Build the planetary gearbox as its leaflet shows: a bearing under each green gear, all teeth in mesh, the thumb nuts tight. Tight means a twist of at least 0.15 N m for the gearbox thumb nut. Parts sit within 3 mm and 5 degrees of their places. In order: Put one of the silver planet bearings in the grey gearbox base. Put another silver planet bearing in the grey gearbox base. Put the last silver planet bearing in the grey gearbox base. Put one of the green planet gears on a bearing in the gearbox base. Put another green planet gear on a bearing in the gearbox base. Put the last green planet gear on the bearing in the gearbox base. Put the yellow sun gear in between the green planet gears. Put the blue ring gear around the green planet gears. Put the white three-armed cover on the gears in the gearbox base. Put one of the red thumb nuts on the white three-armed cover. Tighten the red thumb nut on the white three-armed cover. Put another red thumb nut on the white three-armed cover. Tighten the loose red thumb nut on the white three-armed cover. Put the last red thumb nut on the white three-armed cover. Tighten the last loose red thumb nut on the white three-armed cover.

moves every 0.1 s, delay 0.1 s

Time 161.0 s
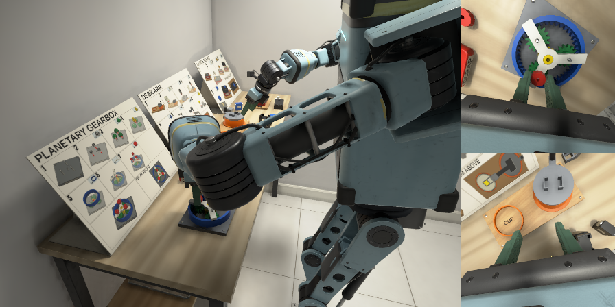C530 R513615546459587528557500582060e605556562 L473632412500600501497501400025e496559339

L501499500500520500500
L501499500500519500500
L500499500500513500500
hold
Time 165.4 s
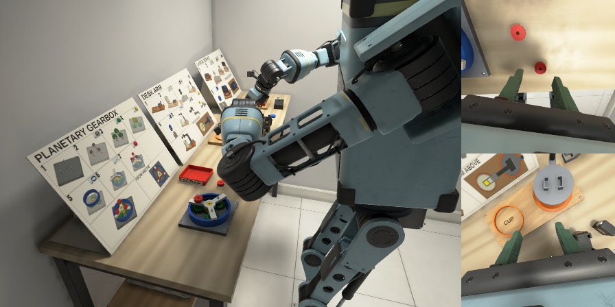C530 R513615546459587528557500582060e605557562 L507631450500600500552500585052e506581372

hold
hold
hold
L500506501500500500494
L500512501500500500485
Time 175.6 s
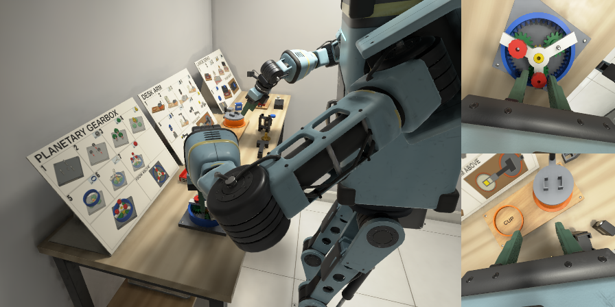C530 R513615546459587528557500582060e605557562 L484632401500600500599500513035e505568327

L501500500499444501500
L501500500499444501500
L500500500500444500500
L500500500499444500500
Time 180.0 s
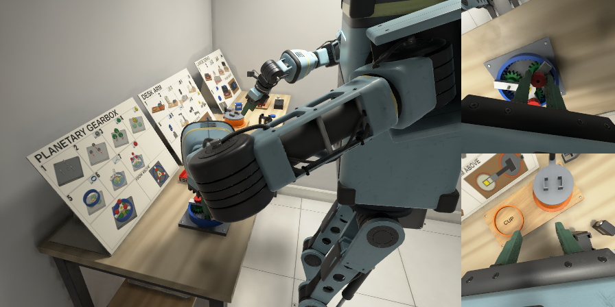C530 R514615546459587528557500582060e605557562 L484632401499600500420499440025e498555328

L499499501501506500500
hold
hold
L499499501500490500515
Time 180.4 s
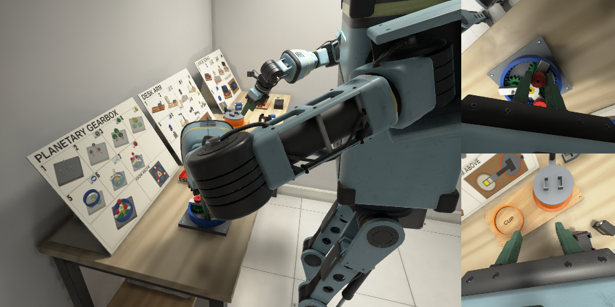C530 R513615546459587528557500582060e605557562 L484632401500600500412500453025e498554328

L499499501500479500509
L499499500500464500500
L500500499500451500500
L501500499500445500500e503506498
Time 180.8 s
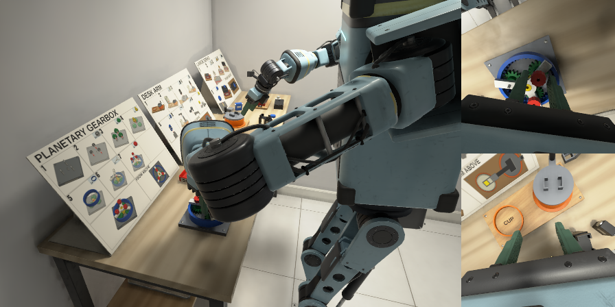C530 R513615546459587528557500582060e605556562 L484632402499600500429500429034e499556328

L501500500500444500500
L500500500499444500500
L500500500499444500500
L500500501500444500500
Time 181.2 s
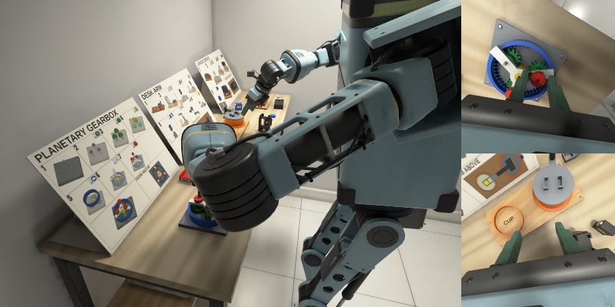C530 R513615546459587528557500582060e605557562 L484632401500600500504500400034e500559327

L500501500500444500500
L500501500500444500500
L500500500499444500500
L500500500499444500500
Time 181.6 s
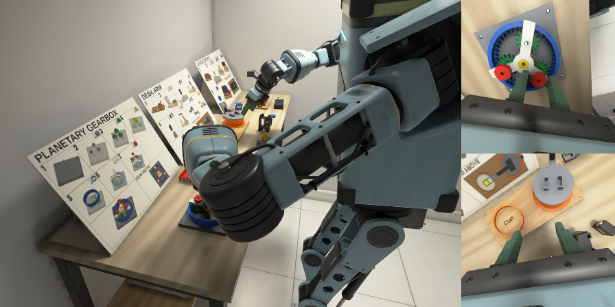C530 R513615546459587528557500582060e605557562 L484632401500600501577500436034e503563327

L500500500499444500500
L500500500500445500500
L500500500499444500500
L500500500499444500500
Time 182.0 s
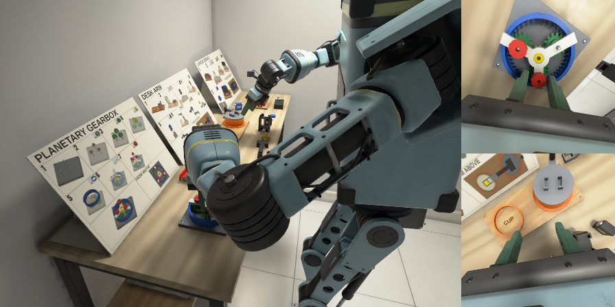C530 R513615546459587528557500582060e605557562 L484632402500600501599500513034e505568327

L500500500499444501500
L500500500499444501500
L501500500499444500500
L500500500500444500500
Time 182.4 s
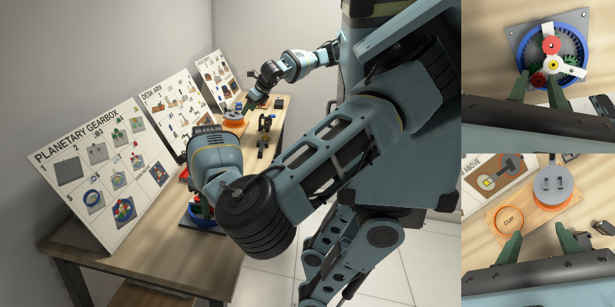C530 R513615546459587528557500582060e605556562 L484632401500600500557500582034e508573328

L500500500500444500500
L500500500499444500500
L500500501499444500500
L500501500499444500500
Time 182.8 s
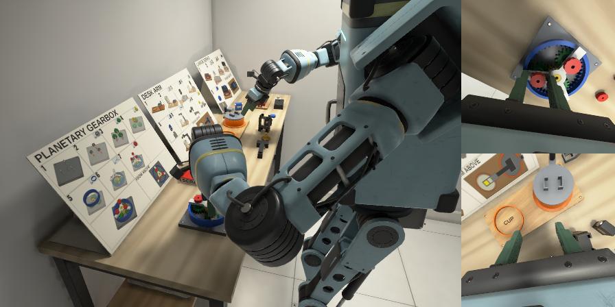C530 R513615546459587528557500582060e605556562 L484632401500600501478499597034e512578328

L500501500499444500500
L500500500499444500500
L500500500499446500500
L501500500499457500500
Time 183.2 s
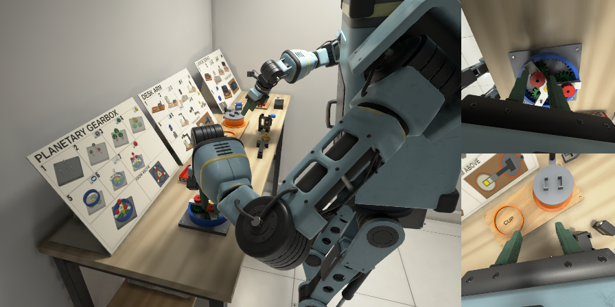C530 R513615546459587528557500582060e605557562 L484632401500600501413500549034e516585331

L500500500499471500478e504505503
L500500500500492500500
L499500500500513500500
L499500500500535500500
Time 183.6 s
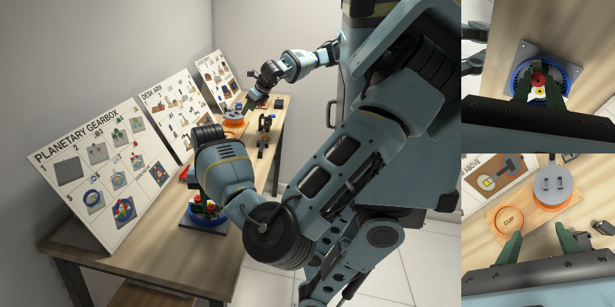C530 R513615546459587528557500582060e605556562 L484632401500600500400500508025e518587332

L499500500501549500500
L499500500501555500500
L499500500501557500500
L499500500501557500500
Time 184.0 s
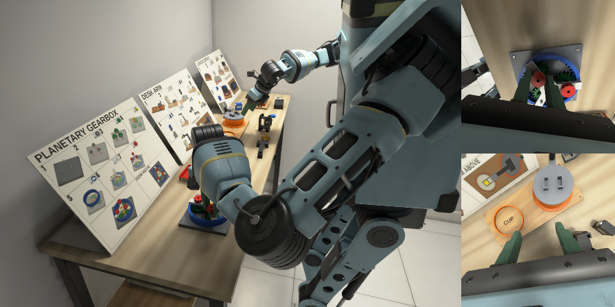C530 R514615546459587528557500582060e605557562 L484632401500600500424500565025e514582330

L499500500501557501500
L499500500501557501500
L499500500501556500500
L499500500501556500500
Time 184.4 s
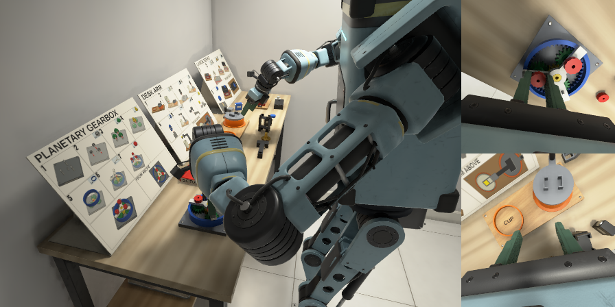C530 R514615546459587528557500582060e605557562 L484632401500600500498500600025e510576328

L499500501501556500500
L499500501501557500500
L499500501501557499500
L499500501501557499500
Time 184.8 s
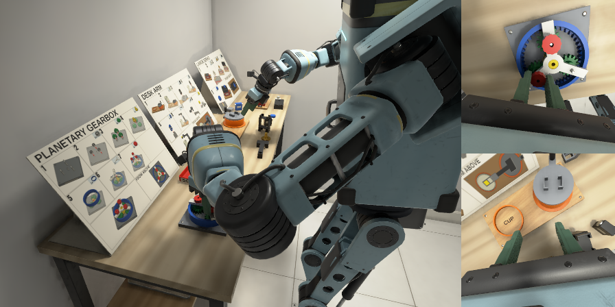C530 R514615546459587528557500582060e605557562 L484632401499600500572501569025e507571327

L499499501501556500500
L499499501502556500500
L499499501502557500500
L499499501501556500500
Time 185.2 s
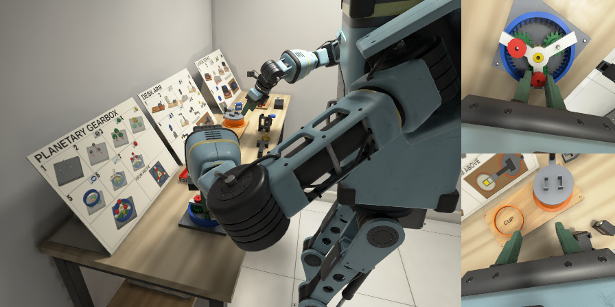C530 R513615546459587528557500582060e605557562 L484632401500600500600500493025e505567327

L499499501501556500500
L499499501501556500500e493487501
L499499501501557500500
L499499501501556500500
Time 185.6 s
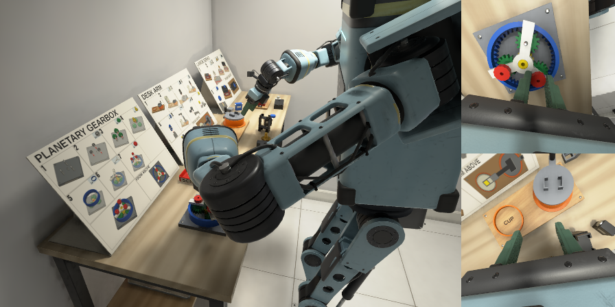C530 R513615546459587528557500582060e605557562 L484632401500600500562500421025e502562327

L499499501501556500500
L499499501501556500500
L499499501501556500500
L499499501501556500500
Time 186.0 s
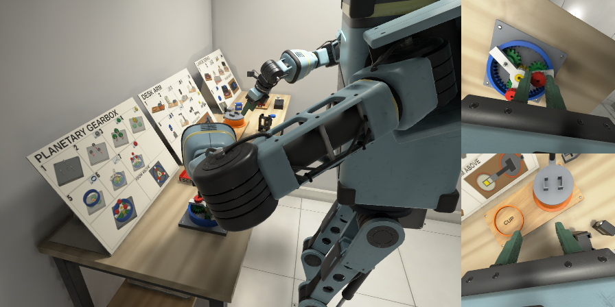C530 R513615546459587528557500582060e605556562 L484632401500600500483500401025e500558328

L499499501501554500500
L499499501501544500500
L499499501501531500500
L499499501501516500500
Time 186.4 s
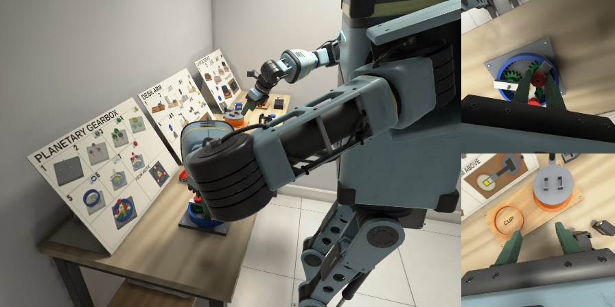C530 R513615546459587528557500582060e605556562 L484632401500600500420499440025e498555329

hold
hold
L499499500501491500514
L499499500500480500509
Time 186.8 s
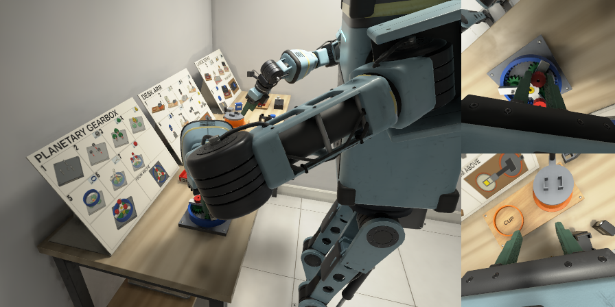C530 R513615546459587528557500582060e605557562 L484632401500600500412500452025e498554329

L499499500500464500500e501502499
L500500500500451500500
L500500500500445500500
L501500500500444500500
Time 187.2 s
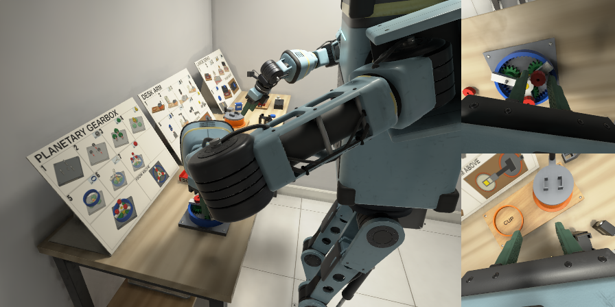C530 R513616546459587528557500582060e605557562 L484632401499600500445500417034e499556328

L500500500499444500500
L500500500499444499500
L500500501500444500500
L500501500500444500500
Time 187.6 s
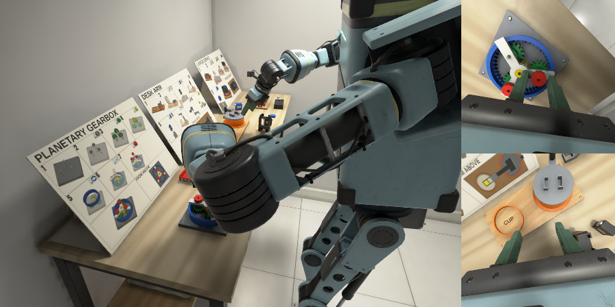C530 R513615546459587528557500582060e605557562 L484632402500600500524500403034e501560328

L501501500499444500500
L500500499499444500500
L500500500499444500500
L500500500499444500500
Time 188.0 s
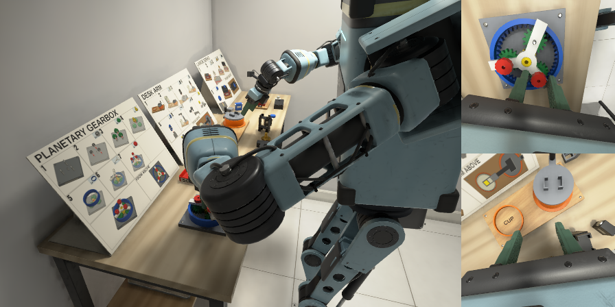C530 R513615546459587528557500582060e605557562 L484632402500600500588500453034e503564327

L500500500499444501500
L500500500499444501500
L500500500500444500500
L500500500500444500500
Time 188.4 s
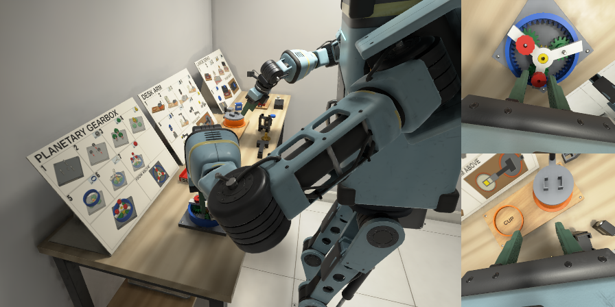C530 R513615546459587528557500582060e605557562 L484632401500600500594500533034e506569327

L500500500499444500500
L501500501499444500500
L500500500499444500500
L500500500499444500500
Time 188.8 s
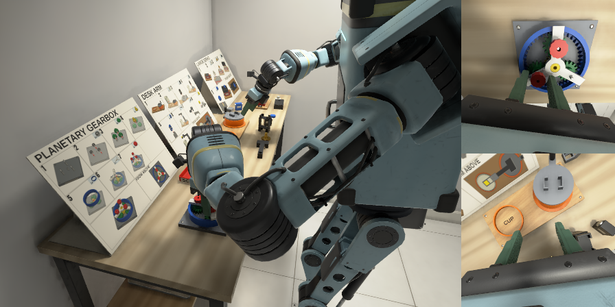C530 R513615546459587528557500582060e605557562 L484632402500600500539500592034e509574328

L500501500499444500500
L500501500499444501500
L500500500499444501500e508511503
L500500500499444500500
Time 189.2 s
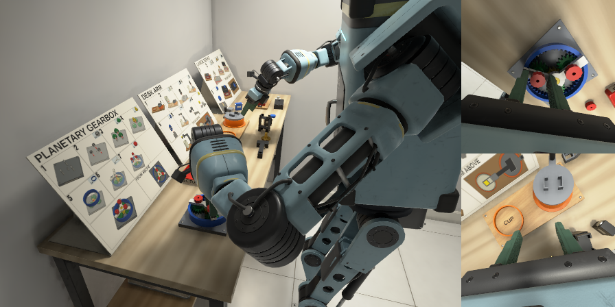C530 R513615546459587528557500582060e605557562 L484632401500600500458500591034e513580329

L500500500500444500500
L500500500499446500500
L500500500499457500500
L500500501500471500478
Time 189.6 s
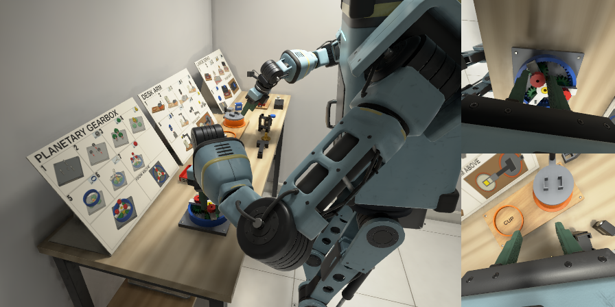C530 R513615546459587528557500582060e605557562 L484632401500600500405500531034e517585331

L500500500500492500500
L500500500500513500500
L499500500500535500500
L499500500500549500500
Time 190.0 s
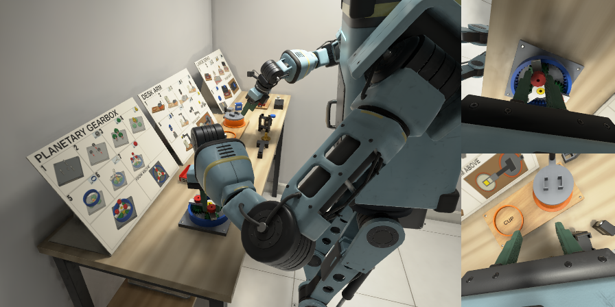C530 R514615546459587528557500582060e605557562 L484632401500600501401500515025e518586332

L499500500501555500500
L499500500501557500500
L499500500501557500500
L499500500501556500500
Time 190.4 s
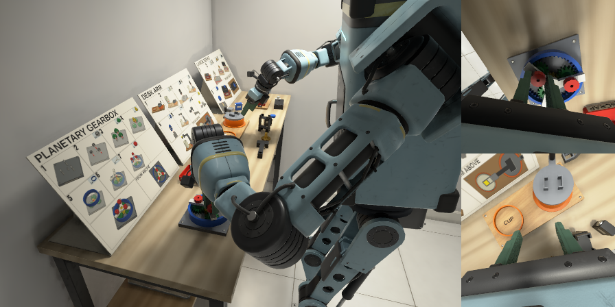C530 R514615546459587528557500582060e605557562 L484632401500600500440500580025e513581329

L499500500501556500500
L499500500501557500500
L499500500502557500500
L499500501502556500500
